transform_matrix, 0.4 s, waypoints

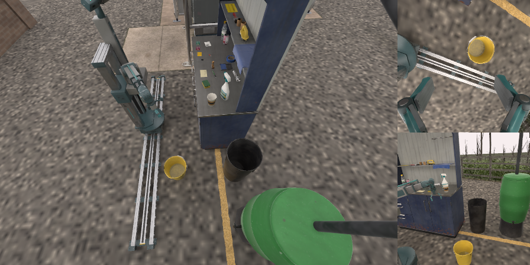R 345 -521 989, 15 -5 -99, 44 -89 11, 96. Base. Camera 676 -1392 2069, 2 51 -86, 100 -8 -2
matrix: 0.886 0.438 0.150 0.345 0.449 -0.892 -0.049 -0.521 0.113 0.111 -0.987 0.989; gripper: 0.096
base: 0.000 0.000 0.000

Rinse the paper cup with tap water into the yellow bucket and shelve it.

matrix: 0.845 0.515 0.148 0.359 0.529 -0.845 -0.079 -0.511 0.084 0.145 -0.986 0.994
